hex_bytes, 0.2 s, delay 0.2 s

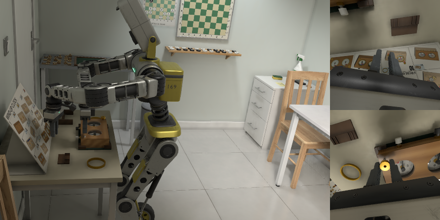R -309 756 1551, 0 100 0, -21 0 98, 23. L -434 752 1476, 0 100 0, -13 0 -99, 19. Base. Camera 854, 4 37 93, 99 -11 0

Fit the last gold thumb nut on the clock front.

7FB7FB85D800800800FF4800800800800800800D3F800800800
